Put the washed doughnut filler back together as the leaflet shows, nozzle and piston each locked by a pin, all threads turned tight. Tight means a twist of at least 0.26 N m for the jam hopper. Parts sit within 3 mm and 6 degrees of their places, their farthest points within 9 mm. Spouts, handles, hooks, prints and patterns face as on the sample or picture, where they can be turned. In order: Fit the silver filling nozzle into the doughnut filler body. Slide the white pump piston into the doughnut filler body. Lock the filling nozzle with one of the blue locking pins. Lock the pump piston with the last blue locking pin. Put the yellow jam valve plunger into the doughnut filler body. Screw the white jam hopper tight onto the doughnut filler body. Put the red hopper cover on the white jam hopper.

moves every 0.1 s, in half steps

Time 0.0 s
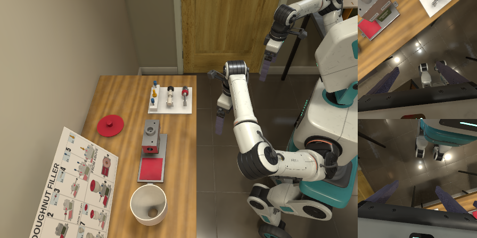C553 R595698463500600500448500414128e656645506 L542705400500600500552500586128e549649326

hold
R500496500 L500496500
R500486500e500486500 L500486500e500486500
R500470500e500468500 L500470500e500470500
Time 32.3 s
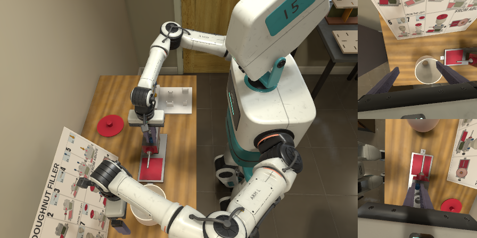C553 R466723390499600500400500505015e489647461 L453708314500600500498500600128e519637277

hold
hold
R501502501501500499514
R500500500
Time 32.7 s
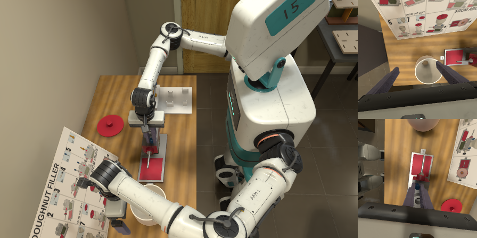C553 R466723390500600500400500505019e489647461 L453708314500600500498500600128e519637277

hold
hold
hold
hold
R500476503
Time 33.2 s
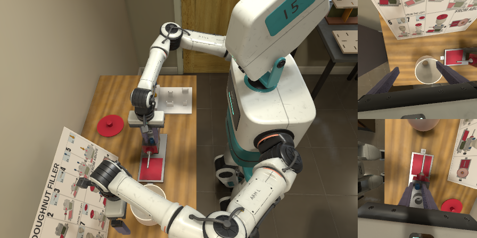C553 R466723390500600500400500505029e489647461 L453708314500600500498500600128e519637277

R501456507
R499456523e511472525
R496468544
R496486573
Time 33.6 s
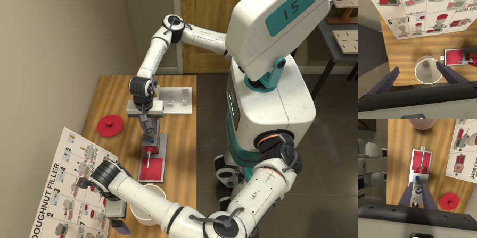C553 R465715397500600500400500505029e491642466 L453708314500600500498500600128e519637277

R496500595499500499500
R495508606
R495512609500500500509
R497516607
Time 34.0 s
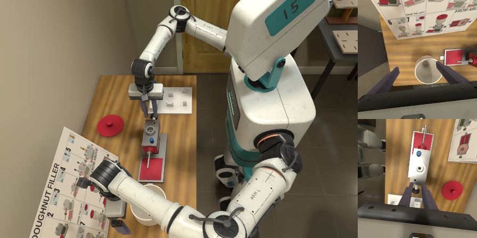C553 R464716420499600499400500505029e498644486 L453708314500600500498500600128e519637277

R497518607e544508576
R497522607
R495522606
R497524605
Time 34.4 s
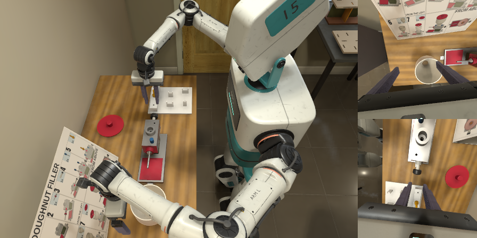C553 R463721444500600499400500505038e508647502 L453708314500600500498500600128e519637277

R498526606
R497526607
R495524606
R495524606
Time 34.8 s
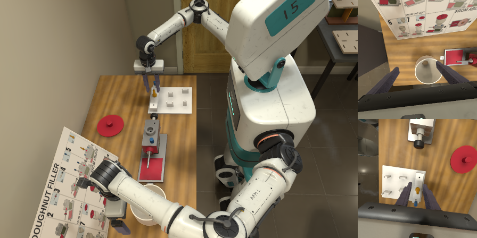C553 R463727467500600499400500505038e520653514 L453708314500600500498500600128e519637277

R497526605e548510532
R497530602
R496532595
R497528572
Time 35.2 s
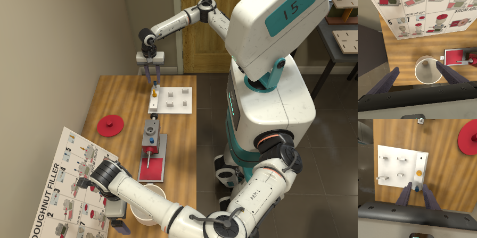C553 R462733489500600499400500505038e529656520 L453708314500600500498500600128e519637277

R499520547
R499508523
R500502508
hold
